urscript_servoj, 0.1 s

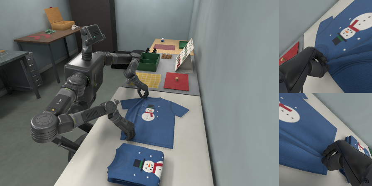R joints 81 91 -88 143 -139 65 -108, 370 -320 16, 0 0 -100, 99 -11 0, 0, tips 17 43 122, 22 58 125, 4 57 125, -12 53 122, -27 54 109. L joints 85 42 -89 135 -141 89 -94, 415 95 16, 1 -1 -100, -99 11 -1, 0, tips 16 -44 122, 20 -59 125, 4 -57 124, -12 -53 122, -28 -55 109. Torso joints 181. Base. Camera 511 -1007 747, -9 84 -53, 99 11 1
servoj([1.4212, 1.5800, -1.5406, 2.5041, -2.4236, 1.1300, -1.8894]) # right
rq_move(255) # right
set_thumb([0.017, 0.043, 0.122]) # right
set_index([0.022, 0.058, 0.125]) # right
set_middle([0.004, 0.057, 0.125]) # right
set_ring([-0.012, 0.053, 0.122]) # right
set_little([-0.027, 0.054, 0.109]) # right
servoj([1.4787, 0.7284, -1.5476, 2.3522, -2.4618, 1.5516, -1.6352]) # left
rq_move(255) # left
set_thumb([0.016, -0.044, 0.122]) # left
set_index([0.020, -0.059, 0.125]) # left
set_middle([0.004, -0.057, 0.124]) # left
set_ring([-0.012, -0.053, 0.122]) # left
set_little([-0.028, -0.055, 0.109]) # left
set_torso([0.181])
set_base([0.000, 0.000, 0.0000])

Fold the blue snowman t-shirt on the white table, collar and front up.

servoj([1.4502, 1.5869, -1.5022, 2.5085, -2.3530, 1.1563, -1.9256]) # right
set_thumb([0.020, 0.068, 0.109]) # right
set_index([0.020, 0.041, 0.118]) # right
set_middle([0.005, 0.048, 0.121]) # right
servoj([1.5076, 0.7272, -1.5219, 2.3556, -2.4139, 1.5682, -1.6444]) # left
set_thumb([0.019, -0.069, 0.109]) # left
set_index([0.020, -0.041, 0.118]) # left
set_middle([0.005, -0.050, 0.121]) # left
